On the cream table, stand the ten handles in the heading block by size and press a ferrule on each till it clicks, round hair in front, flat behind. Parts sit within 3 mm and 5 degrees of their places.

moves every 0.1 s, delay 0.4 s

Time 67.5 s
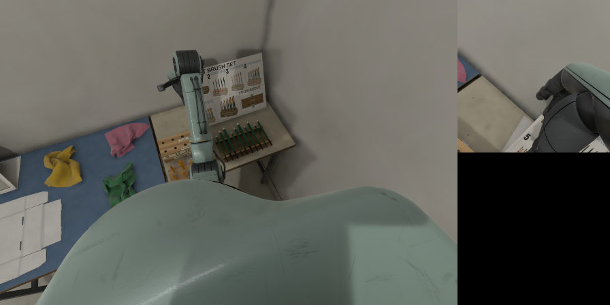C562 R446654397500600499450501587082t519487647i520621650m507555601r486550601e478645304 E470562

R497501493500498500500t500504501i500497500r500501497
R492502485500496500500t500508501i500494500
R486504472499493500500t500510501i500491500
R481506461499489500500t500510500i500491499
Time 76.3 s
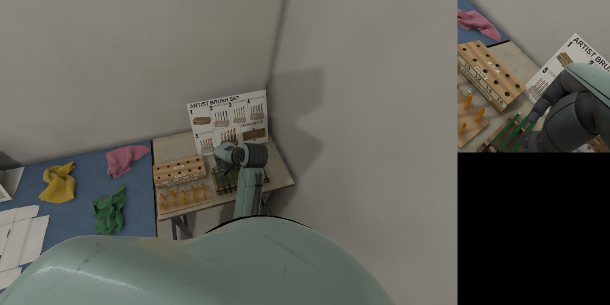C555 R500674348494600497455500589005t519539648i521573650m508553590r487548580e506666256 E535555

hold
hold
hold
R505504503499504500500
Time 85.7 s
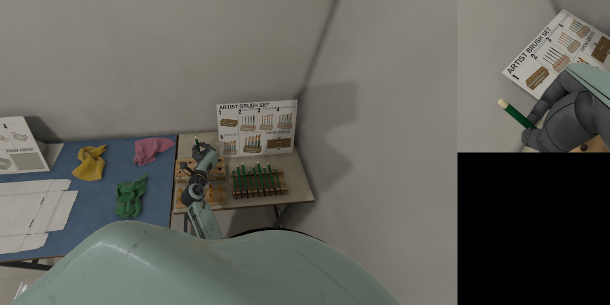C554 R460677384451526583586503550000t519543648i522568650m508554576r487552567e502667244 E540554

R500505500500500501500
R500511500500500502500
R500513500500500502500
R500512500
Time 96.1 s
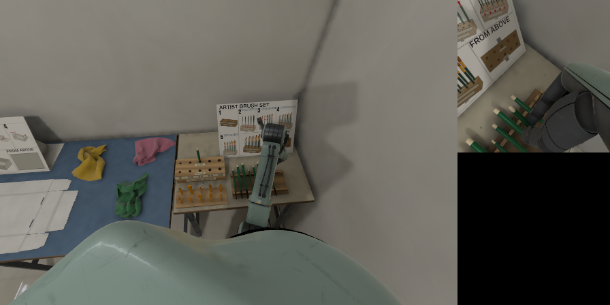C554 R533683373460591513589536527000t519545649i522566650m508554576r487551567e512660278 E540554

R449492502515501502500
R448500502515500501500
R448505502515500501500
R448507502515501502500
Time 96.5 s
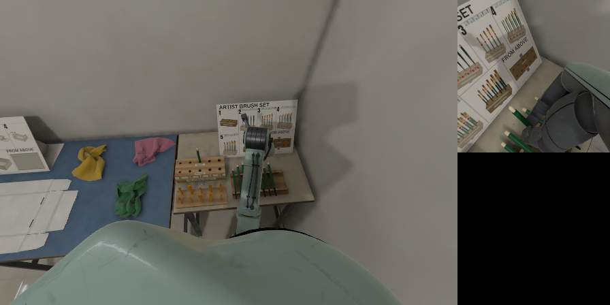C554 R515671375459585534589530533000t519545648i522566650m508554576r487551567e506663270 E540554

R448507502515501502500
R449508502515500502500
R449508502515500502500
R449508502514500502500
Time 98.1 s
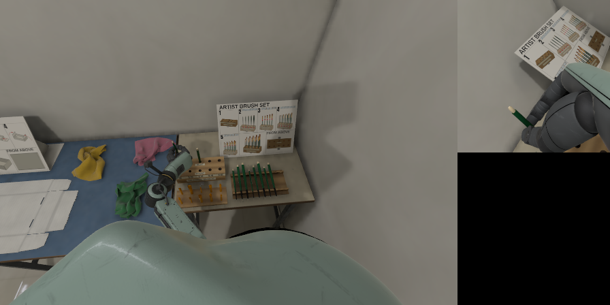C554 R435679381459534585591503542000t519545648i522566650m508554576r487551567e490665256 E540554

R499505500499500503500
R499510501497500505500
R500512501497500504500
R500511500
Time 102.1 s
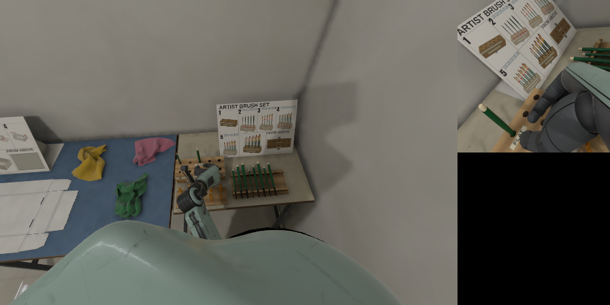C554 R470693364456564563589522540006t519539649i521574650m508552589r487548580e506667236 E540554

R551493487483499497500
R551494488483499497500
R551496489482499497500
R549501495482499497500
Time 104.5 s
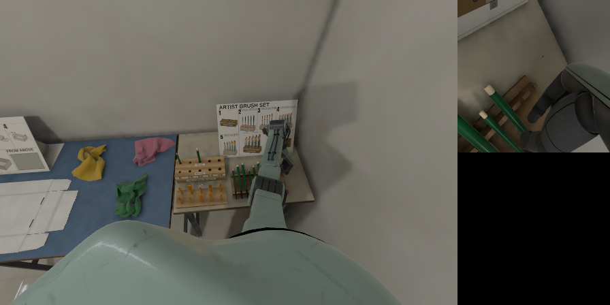C554 R554716371464581454589544508006t519539649i521574650m508552589r487548580e524638310 E540554

R498510498
R497512497
R497512497
R498510497
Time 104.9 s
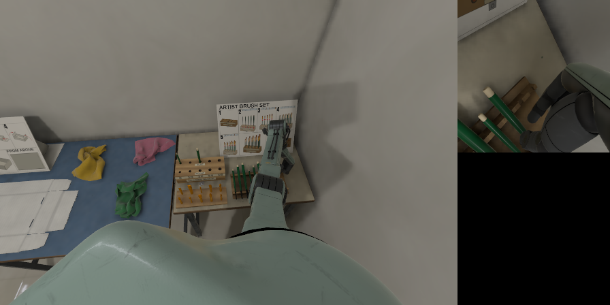C554 R554717371465582454590543508006t519539649i521574650m508552589r487548580e524638310 E540554

R499507498
hold
hold
Rt500501500i500499500
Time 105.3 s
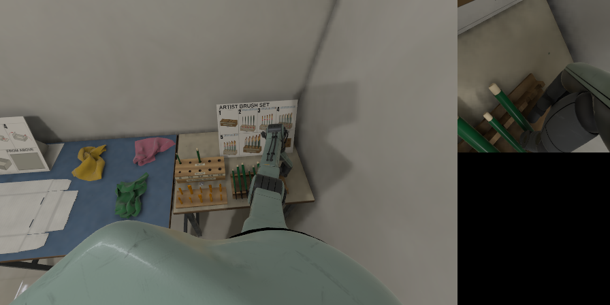C554 R553722370465582454590543508006t519539649i521574650m508552589r487548580e524638310 E540554

Rt500504500i500496500
R499501499
Rt500499500i501495500
Ri500497500
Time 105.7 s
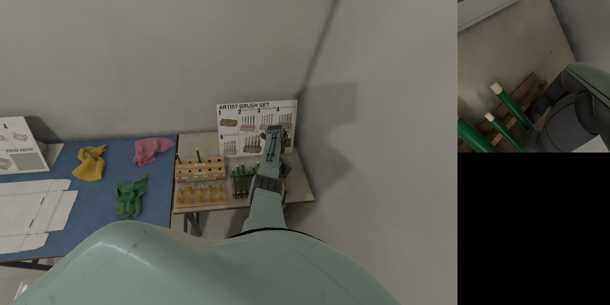C554 R553723370465582454590543508005t519539648i521573650m508552589r487548580e524639309 E540554

Rt500504499i500497499r500500499
R500500500t501509498i501494498m500500497r500500497
Rt501510497i501493497m500499496r500500496
Rt501506498i501496498r500500496
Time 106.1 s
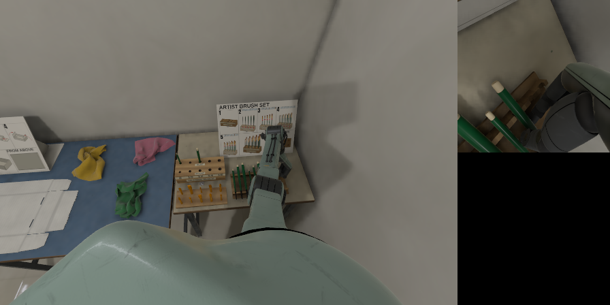C554 R552723369465582454590543508002t519540648i521569651m508552589r487548580e523639309 E540554

Rt500503499i500498499m500500496r500500497
Rm500500496r500501497
hold
Rm500501498
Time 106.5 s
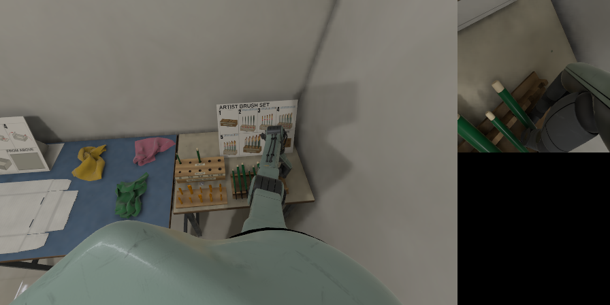C554 R552723369465582454590543508000t520542648i522569650m508552586r487549576e524639309 E540554

hold
hold
R500494500504500500500
R500487499507501500500
R499484498509501500500i501497499
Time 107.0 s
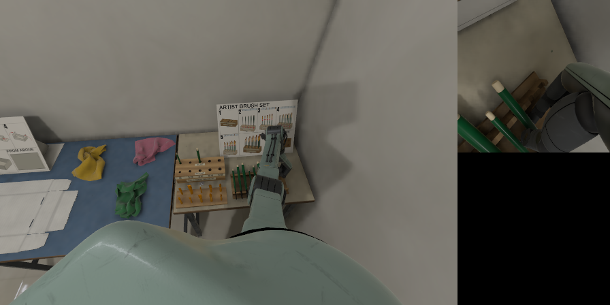C554 R552723369465582454590543508001t519541648i522569650m508553581r487549573e523639309 E540554

R495481498510501500500t501505499i501496499
R492479498511502500500t501506499i501495499m500500499r500501498
R490478500511502500500t501507498i500494498m500500497r500501497
R485475500512502500500t501507498i501492497m500500497r500501497
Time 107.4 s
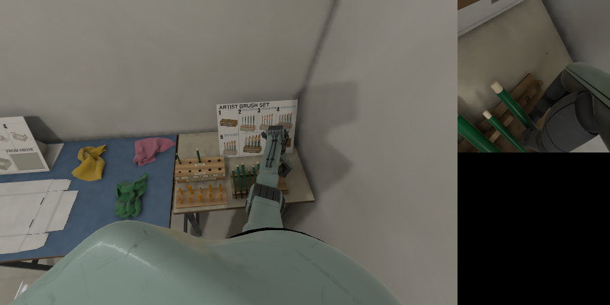C554 R552719370465586463590542511001t519542648i522570650m508553581r487549573e522646302 E540554

R480472501513502500500m500500497r500501497
R476469501515502500500t501507498m500501497
R473466502517503500500
R471466502518503501500i501493498
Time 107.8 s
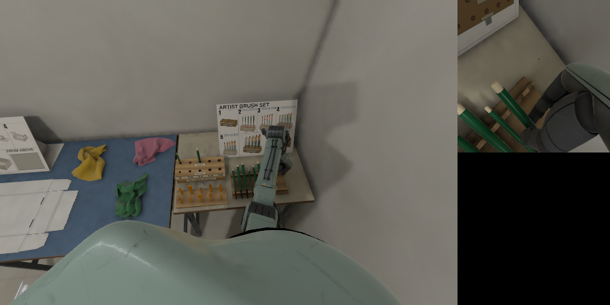C554 R548709370465591480591539516000t519543648i522569650m508553579r487551570e518654290 E540554

R470468502518502501500
R467473503518502500500
R465478503518503500500
R463483504518503500500
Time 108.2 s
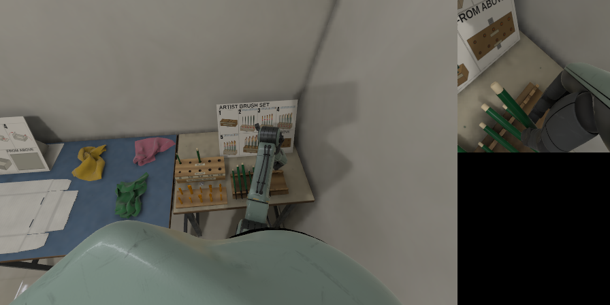C554 R537694372465594505592533522000t519543648i522569649m509554576r487551568e512660279 E540554

R460488505519503500500
R458493505519503501500
R457497505519502501500
R457498505519502500500
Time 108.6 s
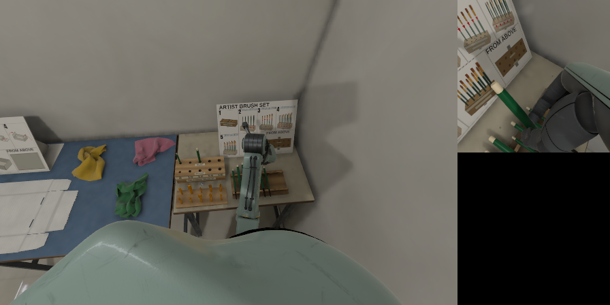C554 R522684375467589531593525526000t519543648i522569650m509554576r487551568e506664267 E540554

R456499506519503500500
R456500506519503500500
R456500506519502500500
R457501506519502500500
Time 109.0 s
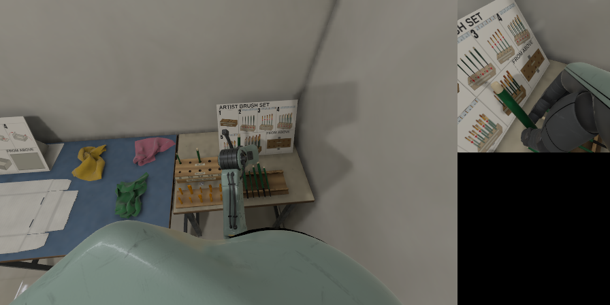C554 R503681379469577556594517528000t519543648i522569650m509554576r487551568e502667254 E540554

R457501506518502500500
R463500506516502500500
R472500505512501501500
R484501502507500501500t502506498i501494498
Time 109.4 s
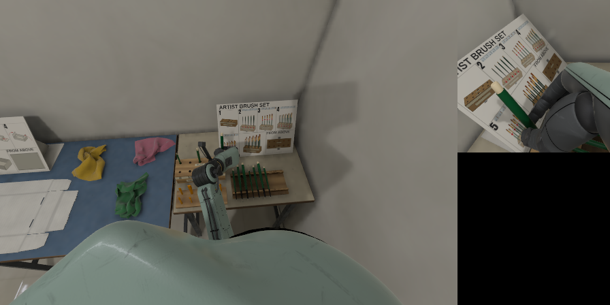C554 R484680382473558577596508527000t519543648i522569650m509554576r487551568e501667249 E540554

R495500500t501503499i500497499m500500501
Rt501502500m500499503r500499502
Rm500499504r500499503
Rm500499504r500499503
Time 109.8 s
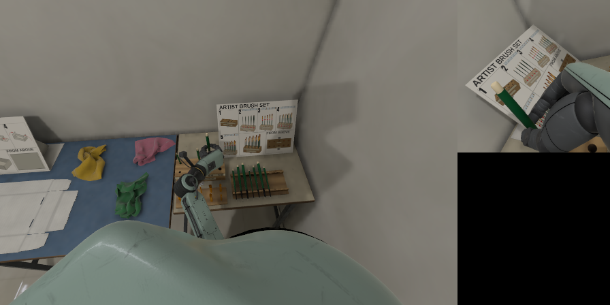C554 R472680384475543587596503526000t519543648i522569650m509554576r487551568e499667250 E540554

R499504501r500499502
R499509501501500499500
R499512500
R500513500
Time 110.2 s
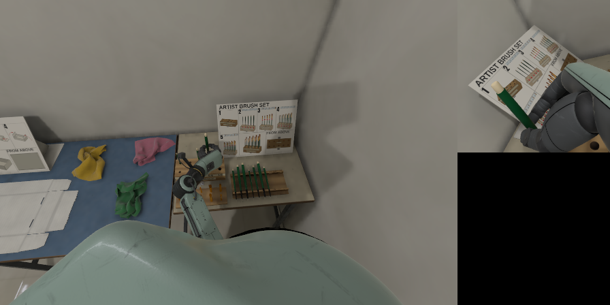C554 R471680385475543587596503526000t520542649i522569650m509553580r487550571e499667250 E540554

R500510500
R500508500
R500505500
R500503500
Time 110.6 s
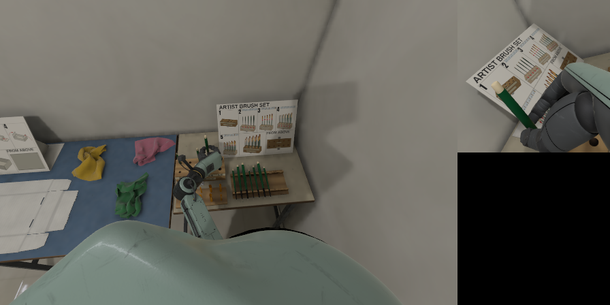C554 R471684385475542587596502526000t520542649i522569650m509553581r487549572e499667250 E540554

hold
hold
R500500500
R500505500
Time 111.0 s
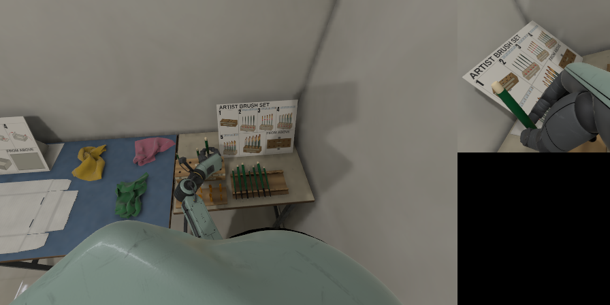C554 R471687385475542587596502526000t520542649i522569650m509553581r487549572e499667250 E540554

R500512500
R500520500
R500527500
R500525500
R500520499
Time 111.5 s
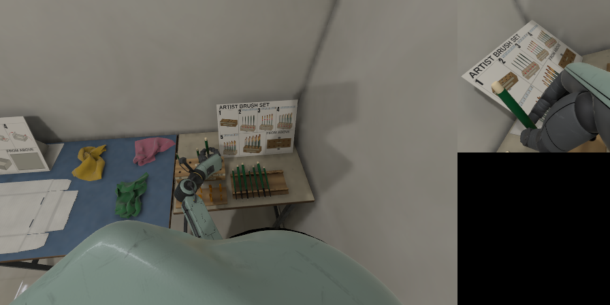C554 R471689385475542587596502526000t520542649i522569650m509553581r487549572e499667250 E540554

R500513499i500498500r500500501
R500509500
Rt500501500i500499500r500501500
R500501500t500499500i500500499r500500499
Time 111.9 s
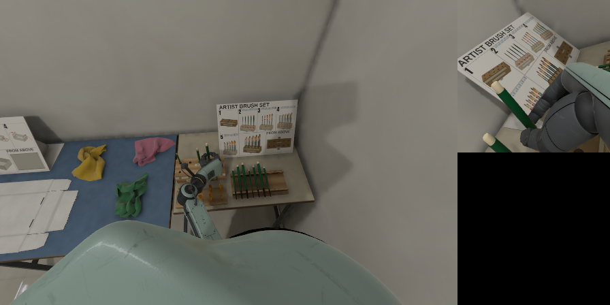C554 R471699385475542588596501526000t520542649i522569650m509553581r487549572e498667251 E540554

Rt500499500
Rt500499500i500501500
Rt500498500i500501500
Rt500497500i500503500
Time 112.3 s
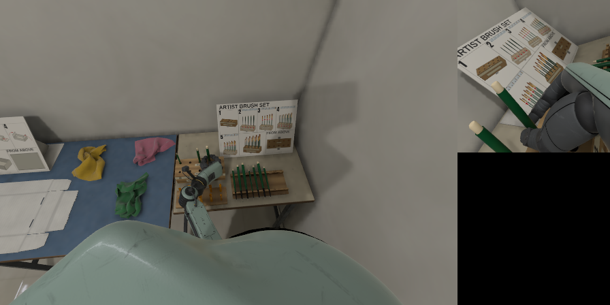C554 R471702385475542587596501526001t520541649i521570650m509553581r487550572e498667251 E540554

hold
Rt500498500m500500501r500500501
Rm500500503r500499504
R501500499i499501500m499501504r500499506
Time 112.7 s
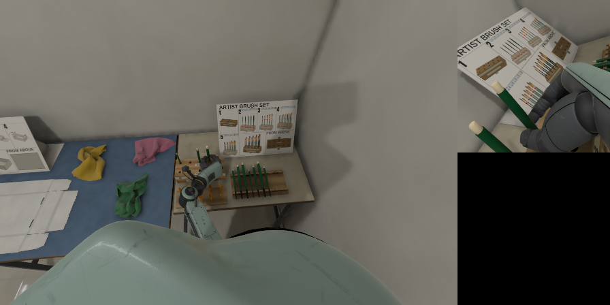C554 R471702385475542587596502526004t520540649i521571650m509553581r487550571e498667251 E540554

R502496493m499501504r500499506
R505492487499500500500m500500503
R513489482494499500500m500500503r500500502
R520489481489498501500t500502500m500499504
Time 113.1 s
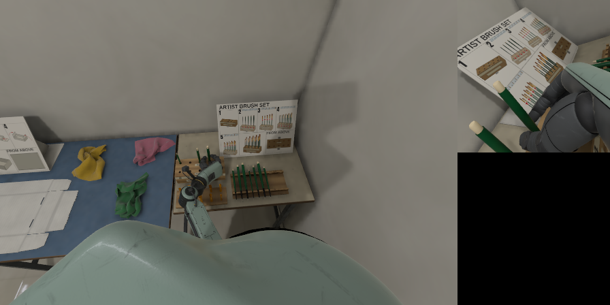C554 R471702385475542587596502526007t519538649i521574650m509553583r487549574e498667251 E540554

R524492486486497501500t500501500m500499503
R525496491484497501500t500505499i500497499m500499500r500500499
R525498494483497501500t500501500i500500501m499500500r500500501
R524499495483497501500i500502500m500501500r500500501
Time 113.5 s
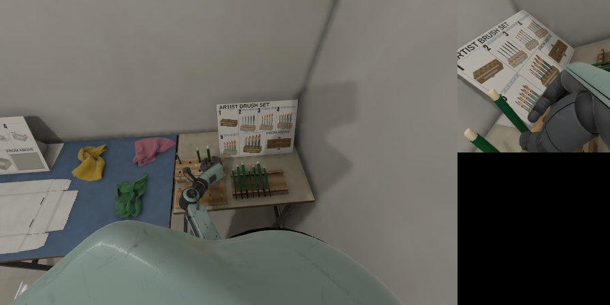C554 R475699379474547584596504527008t519537649i521575650m508553587r487548579e503667243 E540554

R524498495483497501500t500503499i500498499m500500499r500501500
R525498494482497501500t500500501i500498500m500500501r500501500
R525498495482497501500t500502500i500498500m500499500r500500499
R525499495482497501500t501504499i501496499m500500498r500500498
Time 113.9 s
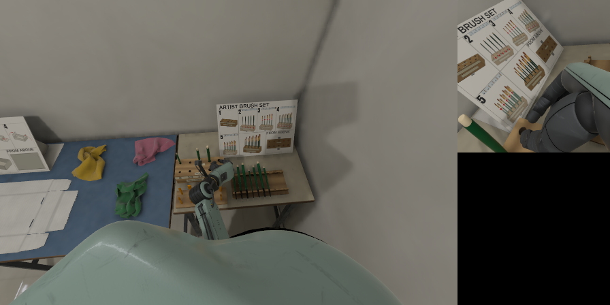C554 R486698374469566569595513530004t520540648i521574650m508552589r487548579e504667242 E540554

R525500495482496501500t500499500i500500501m500501500r500499500
R524500495482496501500i500501501m500500501
R524499496482497500500
R525500496482497500500r500500501
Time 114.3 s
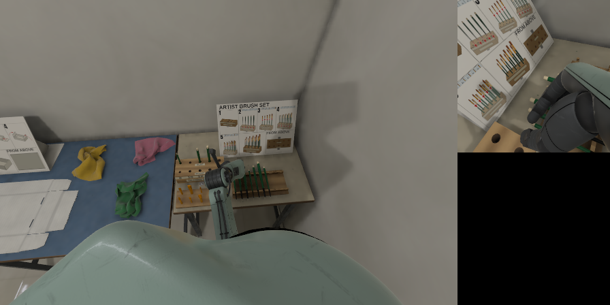C554 R496698370464581547593523530002t520542649i521572650m508552589r487549579e503667249 E540554

R525501496482497501500
R526502496482497501500
R527503497482497501500
R528505499482497501500
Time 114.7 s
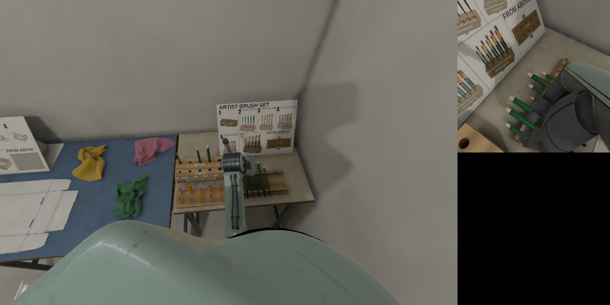C554 R507698367461589522590533527003t519541649i522572650m508552590r487548579e504665261 E540554

R529508501482496501500
R530511503482496500500
R530513506485497500500
R529515508487498500500
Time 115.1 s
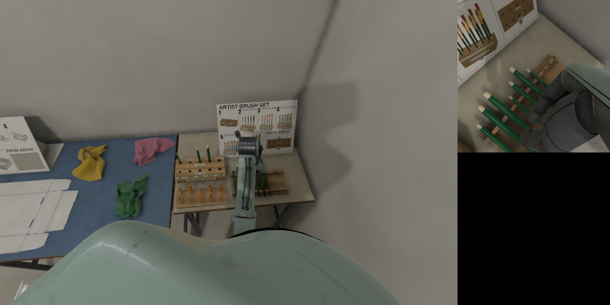C554 R519700364458591496588542521003t519540649i522572650m508552590r487548580e508661276 E540554

R527517509489498500500
R524517510491498500500
R521517510493499500500
R520516510495499499500
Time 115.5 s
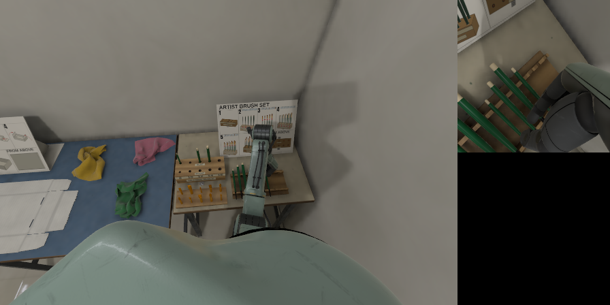C554 R532705365457586471586548514003t519540649i522572650m508552590r487548580e515654291 E540554

R517515509496499499500
R514513508496499499500
R510508505
hold
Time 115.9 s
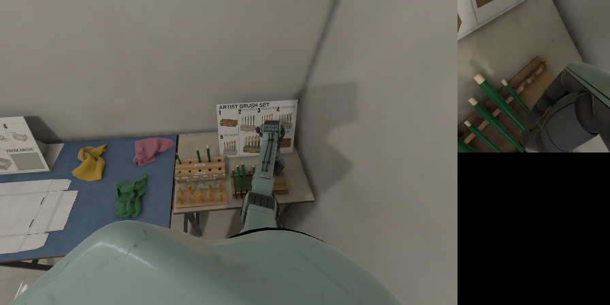C554 R542712368456580458585551509003t519540649i522572650m508552590r487548580e521644303 E540554

hold
R499500500500500500500
hold
hold
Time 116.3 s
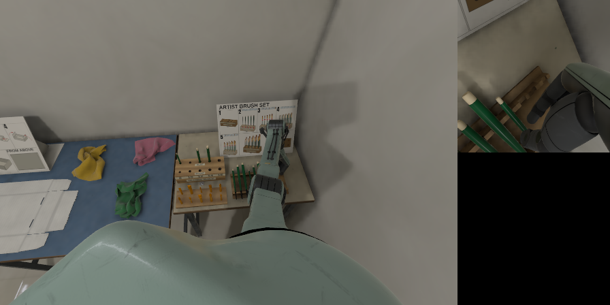C554 R547716371457578453585552508003t519540649i522572650m508552590r487548580e523638309 E540554

R499504499
R498508497
R497511496
R497511497
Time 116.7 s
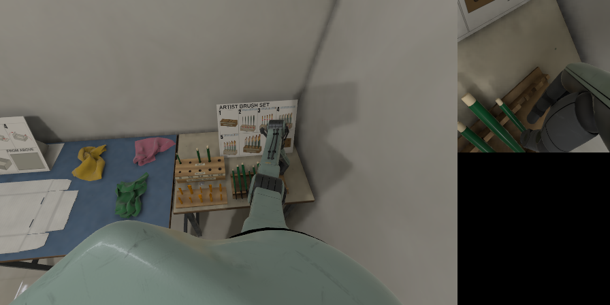C554 R547716371457578454585552508003t519540649i522572650m508552590r487548580e524638310 E540554

R498510498
R499508498
R499504499
hold
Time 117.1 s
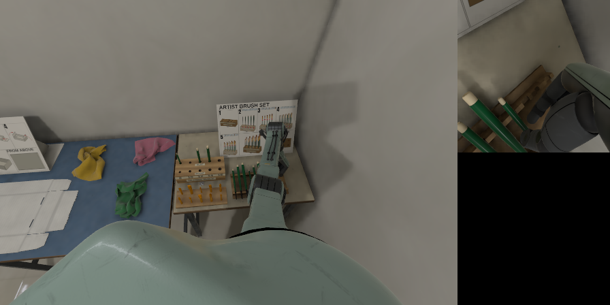C554 R546720370457578454585552508003t519540649i522572650m508552590r487548580e523639310 E540554

Rt501502500i500499500
Rt500505500i500496500
R499501500i500496500
R500501500t500499500i500495500
